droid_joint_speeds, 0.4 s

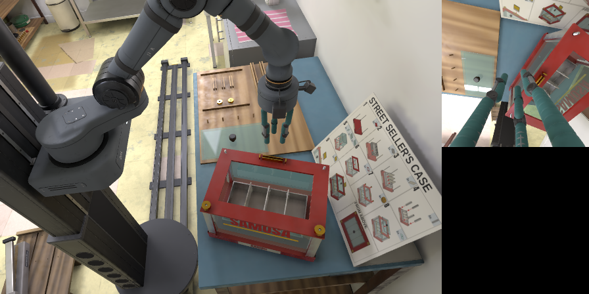R joints -29 33 37 100 -13 50 111, 582 49 221, 0 0 -100, 79 -62 0, 37. Torso joints 879. Base. Camera 441 -501 875, -3 63 -77, 99 -8 -10

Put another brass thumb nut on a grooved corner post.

[-0.24, -0.21, 0.09, 0.21, 0.09, -0.33, -0.49, 0.71, 0.000, 0.000, 0.000, 0.000]
